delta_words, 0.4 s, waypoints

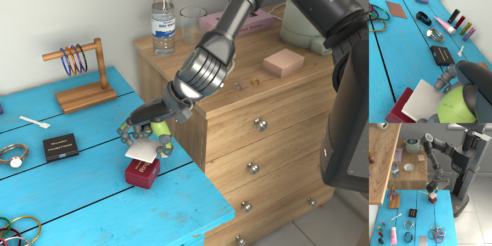R -78 538 568, -3 98 -17, -93 3 37, 35, tips 18 16 100, 19 84 99, 6 50 62, -12 47 56, -26 45 51. Camera 614, 0 64 77, 100 0 0

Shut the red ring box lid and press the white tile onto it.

R left 7 down 33 near 6 ccw 1 close 15t502517495i502483496m500501501r500500500l500500501
